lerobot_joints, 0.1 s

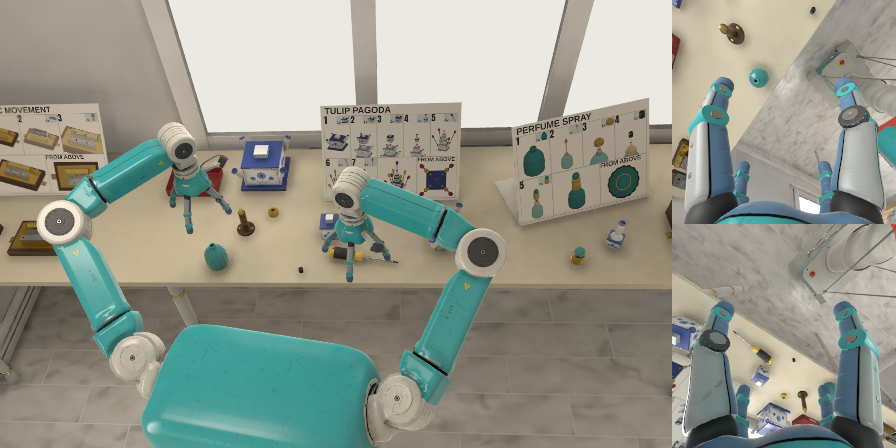R joints 113 51 -71 100 117 -98 -13, 401 -111 313, 0 0 -100, 0 100 0, 126, tips 0 -73 123, 72 0 123, 0 72 123, -72 0 123. L joints 122 71 -93 91 -60 98 -46, 461 289 336, 0 0 -100, 0 -100 0, 126, tips 0 73 123, 73 0 123, 0 -73 123, -73 0 123. Torso joints 340. Base. Camera -435 -322 1431, 62 19 -76, 21 -98 -7
{"right_j1.pos": 113.3, "right_j2.pos": 50.6, "right_j3.pos": -70.9, "right_j4.pos": 100.2, "right_j5.pos": 117.4, "right_j6.pos": -98.4, "right_j7.pos": -12.7, "right_grip.pos": 100, "right_thumb_x.pos": 0.0, "right_thumb_y.pos": -72.5, "right_thumb_z.pos": 123.2, "right_index_x.pos": 72.4, "right_index_y.pos": 0.0, "right_index_z.pos": 123.3, "right_middle_x.pos": 0.0, "right_middle_y.pos": 72.3, "right_middle_z.pos": 123.3, "right_ring_x.pos": -72.3, "right_ring_y.pos": 0.0, "right_ring_z.pos": 123.3, "left_j1.pos": 122.0, "left_j2.pos": 71.4, "left_j3.pos": -92.8, "left_j4.pos": 91.0, "left_j5.pos": -59.6, "left_j6.pos": 98.0, "left_j7.pos": -46.3, "left_grip.pos": 100, "left_thumb_x.pos": 0.0, "left_thumb_y.pos": 72.7, "left_thumb_z.pos": 123.1, "left_index_x.pos": 72.8, "left_index_y.pos": 0.0, "left_index_z.pos": 123.1, "left_middle_x.pos": 0.0, "left_middle_y.pos": -72.8, "left_middle_z.pos": 123.1, "left_ring_x.pos": -72.8, "left_ring_y.pos": 0.0, "left_ring_z.pos": 123.1, "t1.pos": 339.6, "forward.pos": 0.0, "left.pos": 0.0, "turn_left.pos": 0.0}

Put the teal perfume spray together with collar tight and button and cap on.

{"right_j1.pos": 113.3, "right_j2.pos": 50.5, "right_j3.pos": -70.9, "right_j4.pos": 99.9, "right_j5.pos": 117.4, "right_j6.pos": -98.5, "right_j7.pos": -12.9, "right_grip.pos": 100, "right_thumb_x.pos": 0.0, "right_thumb_y.pos": -72.5, "right_thumb_z.pos": 123.2, "right_index_x.pos": 72.3, "right_index_y.pos": 0.0, "right_index_z.pos": 123.3, "right_middle_x.pos": 0.0, "right_middle_y.pos": 72.3, "right_middle_z.pos": 123.3, "right_ring_x.pos": -72.3, "right_ring_y.pos": 0.0, "right_ring_z.pos": 123.3, "left_j1.pos": 122.0, "left_j2.pos": 71.4, "left_j3.pos": -92.8, "left_j4.pos": 90.8, "left_j5.pos": -59.6, "left_j6.pos": 98.0, "left_j7.pos": -46.4, "left_grip.pos": 100, "left_thumb_x.pos": 0.0, "left_thumb_y.pos": 72.7, "left_thumb_z.pos": 123.1, "left_index_x.pos": 72.8, "left_index_y.pos": 0.0, "left_index_z.pos": 123.1, "left_middle_x.pos": 0.0, "left_middle_y.pos": -72.8, "left_middle_z.pos": 123.1, "left_ring_x.pos": -72.8, "left_ring_y.pos": 0.0, "left_ring_z.pos": 123.1, "t1.pos": 339.5, "forward.pos": 38.7, "left.pos": -0.9, "turn_left.pos": 2.6}
